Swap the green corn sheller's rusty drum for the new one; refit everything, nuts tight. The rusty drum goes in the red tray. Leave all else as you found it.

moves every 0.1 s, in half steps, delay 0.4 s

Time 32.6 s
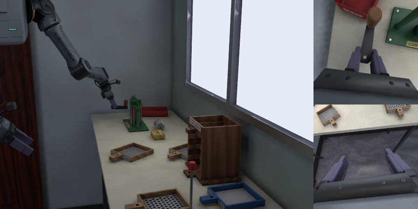C514 R386606533570567524534499406094e265540524 L429637787538590519526510404028e399556693

L501514498
L500502500
hold
hold
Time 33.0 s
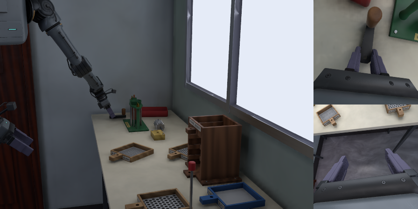C514 R386606533570567524534499406094e265540524 L428649786545589511523500403028e397555702

hold
hold
hold
hold
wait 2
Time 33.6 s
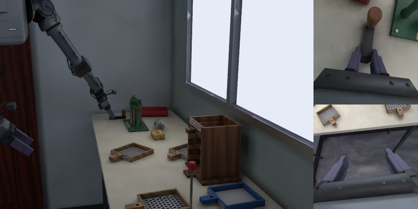C514 R386606533570567524534499406094e265541524 L428649786545589511523500403028e397555702

hold
L491486499
L485468497500500500478
L483454493503506502500
L484444491509514509500
